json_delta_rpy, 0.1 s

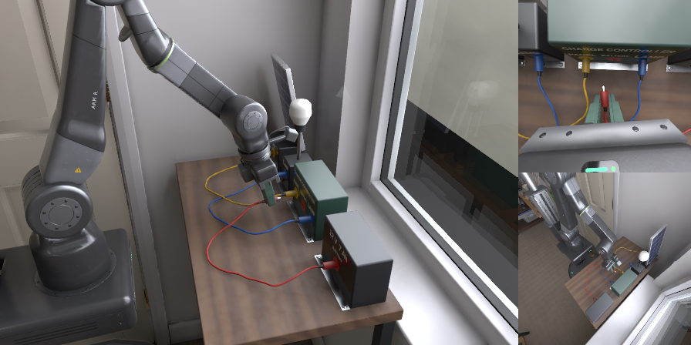R 505 21 870, 25 2 -97, 6 -100 0, 13. Camera 233 -812 1464, 24 82 -51, 96 -29 -1

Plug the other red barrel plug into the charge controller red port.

{"arm": {"position": {"x": 7.6, "y": -3.3, "z": -4.8}, "rotation": {"roll": 0.2, "pitch": 0.2, "yaw": -1.1}, "grip": 0.00}}
